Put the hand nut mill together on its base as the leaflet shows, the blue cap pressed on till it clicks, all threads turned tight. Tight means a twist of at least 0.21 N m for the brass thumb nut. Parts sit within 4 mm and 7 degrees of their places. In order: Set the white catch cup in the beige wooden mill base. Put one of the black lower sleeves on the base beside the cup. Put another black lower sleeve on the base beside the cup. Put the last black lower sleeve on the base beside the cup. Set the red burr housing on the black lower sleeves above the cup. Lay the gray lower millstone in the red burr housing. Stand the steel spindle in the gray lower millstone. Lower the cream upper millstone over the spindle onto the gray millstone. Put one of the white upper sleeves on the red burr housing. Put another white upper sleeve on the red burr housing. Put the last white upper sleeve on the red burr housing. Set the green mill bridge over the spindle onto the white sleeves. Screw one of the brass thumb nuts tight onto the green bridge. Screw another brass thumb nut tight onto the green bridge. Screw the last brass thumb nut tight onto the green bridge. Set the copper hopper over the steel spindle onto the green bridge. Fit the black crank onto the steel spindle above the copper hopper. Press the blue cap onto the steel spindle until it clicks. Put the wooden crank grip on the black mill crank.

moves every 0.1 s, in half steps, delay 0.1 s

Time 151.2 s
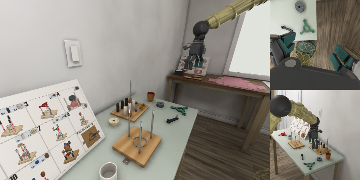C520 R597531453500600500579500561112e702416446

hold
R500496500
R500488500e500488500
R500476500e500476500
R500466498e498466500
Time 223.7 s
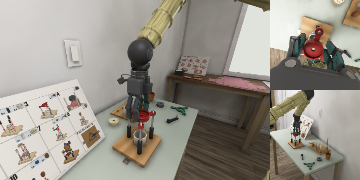C520 R506561362500600500555500584066e570423423

hold
hold
hold
R500498498
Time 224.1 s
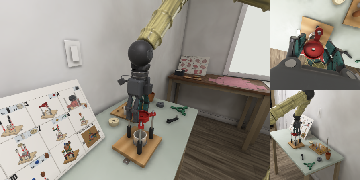C520 R506562362500600500555500584066e570423424

hold
hold
R502516498
R500538498
R500554500e481536494
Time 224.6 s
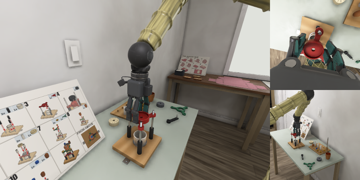C520 R506564362500600500555500584066e570423423

R500560500e482542498
R502552500
R502538500
R500518498
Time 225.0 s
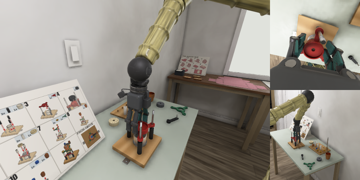C520 R506576362500600500555500584066e565431421

hold
hold
hold
R500498500500500500510
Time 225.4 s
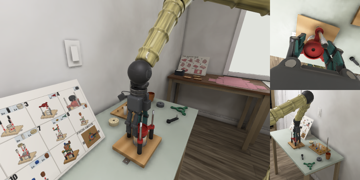C520 R506578362500600500555500584066e565433420

hold
hold
hold
R502490500
R502470498
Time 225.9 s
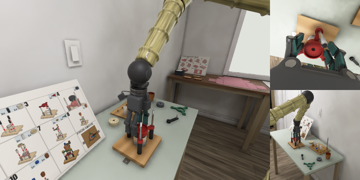C520 R506577362500600500555501584076e565432420

R500448500
R502434502e524466520
R505430506e529466527
R505436513
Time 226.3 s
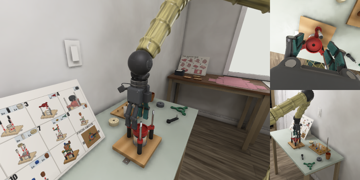C520 R506567362500600500555501584076e568426423

R508444521500498498500
R513450527
R516456533
R518464540e537482542
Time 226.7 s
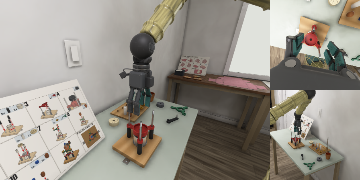C520 R508555366500600499554501584076e575419429

R521470548500498500500e539488548
R522478558e541488548
R527486564e543492548
R532492571502498500500e546496551
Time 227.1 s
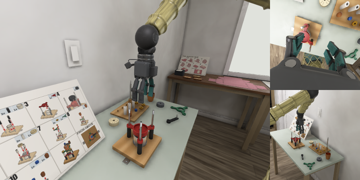C520 R513548377500600499553501585076e584415439

R534498577e548502555
R535506583e553506559
R540514590500498498500e555514563
R543520598502496500500e561518566
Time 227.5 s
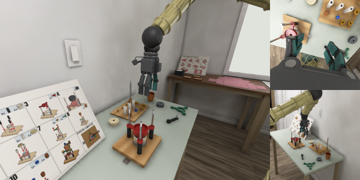C520 R520548394500600499552501585076e595415451

R545526606502496500500e565522565
R548530610e569528565
R548532610502498500500e571530563
R545536606502496500500e568534557
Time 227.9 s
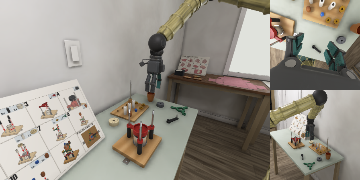C520 R529553417500600499550501586076e610421467

R543538598e562534550
R540538588e555534542
R534540577502498500500e544532534
R530544569e535532526
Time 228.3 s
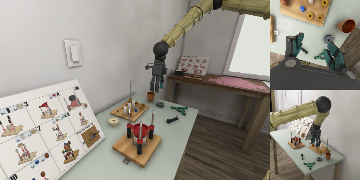C520 R539562439500600499549501587076e624429479

R524546560e524532522
R521548550e516530516
R518550538e503528510
R513552527502498500500e492526505
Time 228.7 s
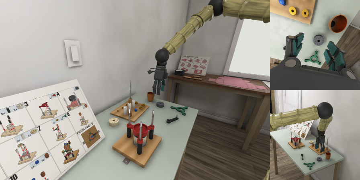C520 R544572453500600499548501588076e630436484

R508548515
R503542508
R502528502
hold
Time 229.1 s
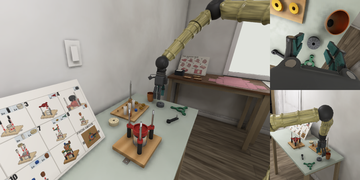C520 R546583457500600500547500588076e627441484

R500500498
R500498498
hold
R502506496
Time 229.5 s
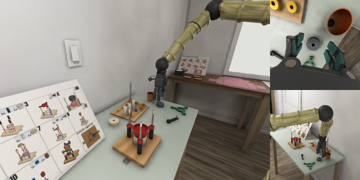C520 R546585457500600500547500588076e626441484

R506516495
R506526495e490514499
R504534496e486518498
R504536496
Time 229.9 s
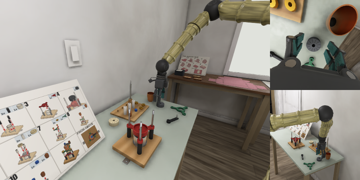C520 R547588456500600500547500588076e625443484

R502528498
R500516498
R502506498
hold
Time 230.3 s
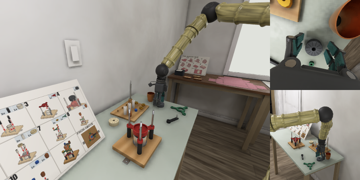C520 R547595456500600500547500588076e621445482

hold
R500498500500500500473
hold
hold
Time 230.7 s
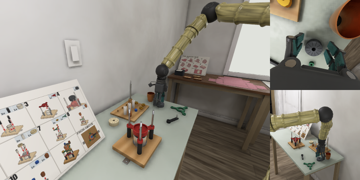C520 R547595456500600500547500588076e621445482

hold
hold
hold
hold
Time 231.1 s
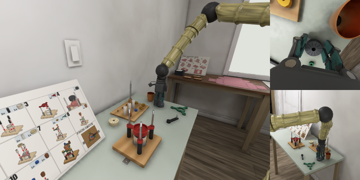C520 R547594456500600500547500588055e621445482

R500500498
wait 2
R499482494
R497462488e517484504
R489446475e516476502
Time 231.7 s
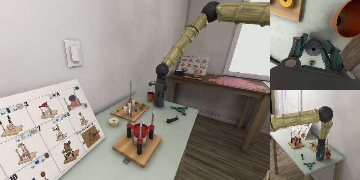C520 R547592456500600500547500588055e621445482

R483438458500502500500
R473434435
R465432417e467454469
R460432408500502498500e458458464
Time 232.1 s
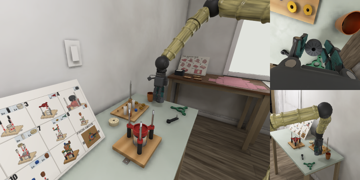C520 R543579445500600500548500588055e621438480

R460434404e453456459
R460438404500502500500e453458457
R460438404e455460455
R460436404498502500500e455460451
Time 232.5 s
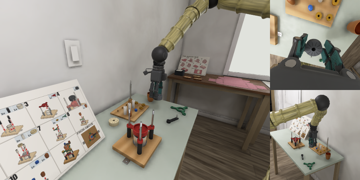C520 R534565424500600501549499587055e611428471

R460436404498504500500e456460448
R460440408e458466450
R462446411500502500500e460470450
R465454419e463474452
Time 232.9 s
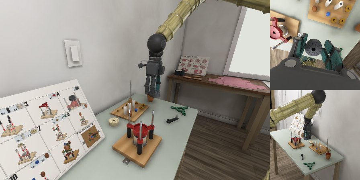C520 R525552403500600501551500586055e601419460

R468460425498502500500e465478453
R470466429498502500500e465482453
R470472431e465486455
R473482435e465492457
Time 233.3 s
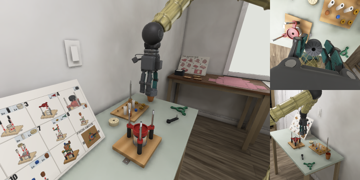C520 R518544387500600500552500585055e593414448

R475488438500502500500e467496457
R476496444e467500459
R478504448e468504461
R481514452e468508463
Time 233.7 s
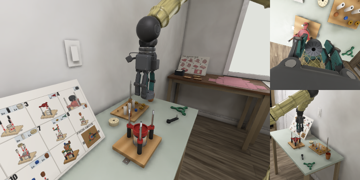C520 R513542374500600501553499585055e585412438

R481522458e468512465
R484530463500502502500e469516469
R487538469e469520471
R491548475
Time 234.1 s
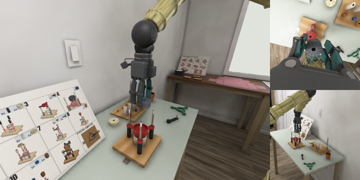C520 R509548365500600501554499584055e578415430

R494556479498500500500
R494562485
R497562492e474538485
R500550496e481532490
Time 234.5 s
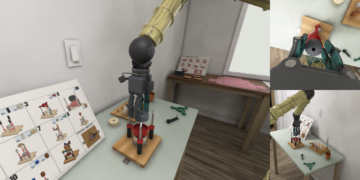C520 R507561361500600500554500584055e571421424

R500536498e485522492
R500518500e491512495
Re498504498
hold
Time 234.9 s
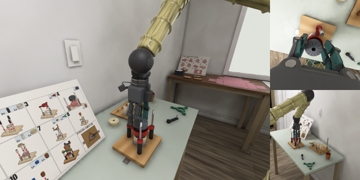C520 R507568361500600500554500584055e568427422

hold
R500498498500500498500
R500502500497502492500
R498508500493502489500
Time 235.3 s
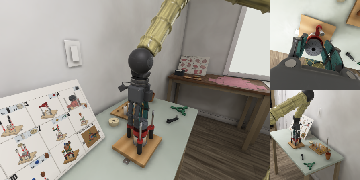C520 R507568361501600500554500584055e568427422

R498510502488500485500
R498510502491500489500
R500510500495500494500
R500508498
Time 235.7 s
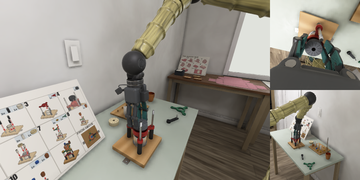C520 R506570362510599494554500584055e567434427

R498502498
R498500502
R498500502
R498502500502500502500
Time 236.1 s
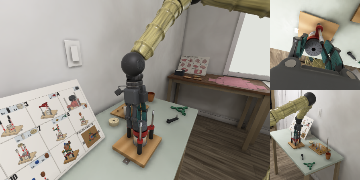C520 R506571362510599494554500584055e567435427

R500502498505500508500e497490488
R504502496507500513500
R506502495509500513500
R506504497507500509500
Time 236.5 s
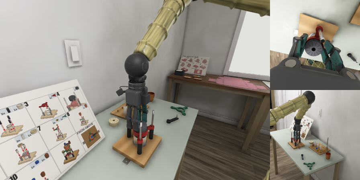C520 R506572361503600498554500584055e567432424

R504506498505500506500
R500504500
hold
hold
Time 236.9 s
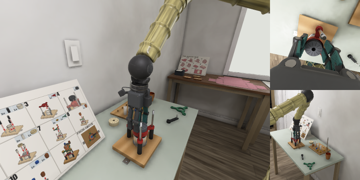C520 R507573361500600500554500584055e566429420

hold
R502502498500500500510
hold
hold
hold
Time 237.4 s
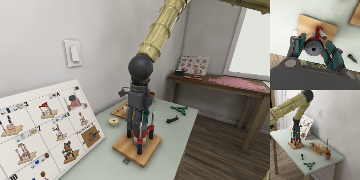C520 R507573361500600500554500584066e566429420

R500490500
R500472500e509492513
R500454502
R501438506
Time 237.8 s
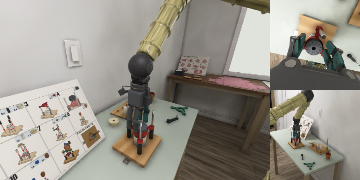C520 R507571361500600501554500584065e567428421

R499430510
R498430516e531468529
R497434525500498500500
R496436535
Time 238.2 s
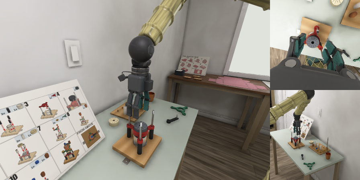C520 R507556363499600501554500584065e573420426

R494438541500498498497
R493440547e536484540
R492442553500498500494e539488544
R491446563e539488542
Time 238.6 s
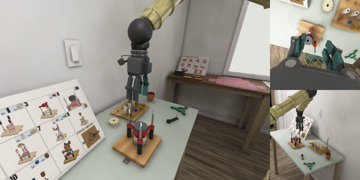C520 R505543372500600500553500585062e581415434

R489450570500498500493e539492542
R490454574e539498544
R488458580502498500493e539500542
R489460588e537504542
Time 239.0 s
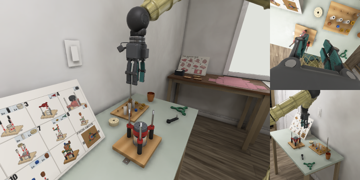C520 R503531387499600500552501585049e590413444

R488462594500498500492e539506544
R485464604500498500500e537510542
R484466610502496498500e536514540
R484464614e536514538
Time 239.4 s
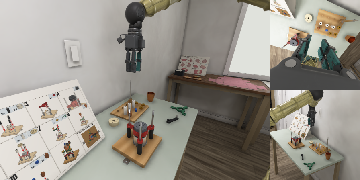C520 R500523408500600499551501586034e599415454

R484464616500498500500e532514535
R484464618e529514531
R484464614502498500500e523516526
R483468608e516516518
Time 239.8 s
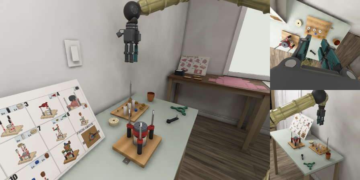C520 R496515434500600499549501587034e606418463

R486476596502498500500e509514513
R488486576e503512508
R491500551e499512506
R495518527
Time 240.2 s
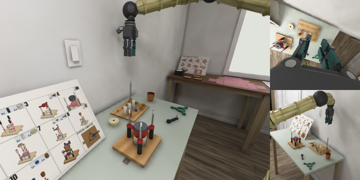C520 R492510456501600499547501588034e608422466

R497532510
R500544502
R502552498
R502552498
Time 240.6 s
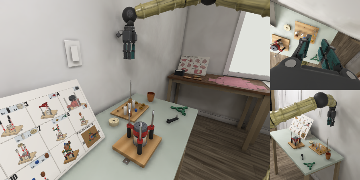C520 R492517460501600500547500588034e606425467

R500552498e492524505
R500552498
R500554498
R500552498
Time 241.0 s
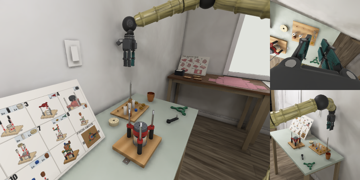C520 R492529460501600500548500588034e604430467

R502552498
R502550498
R502548498e494524503
R500542498
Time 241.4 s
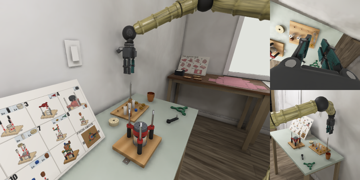C520 R492541460501600500547500588034e601434466

R500532500
R500514498
R502502498
hold
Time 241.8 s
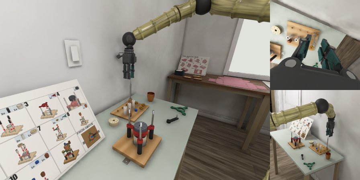C520 R492548460501600500548500588034e599437466

hold
R502516500
R502534500
R500546498
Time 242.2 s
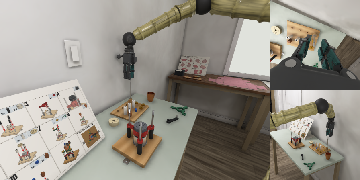C520 R492549460501600500547500588034e599438466

R500548498
R500550498e492528501
R500548498500500502500
R502548500
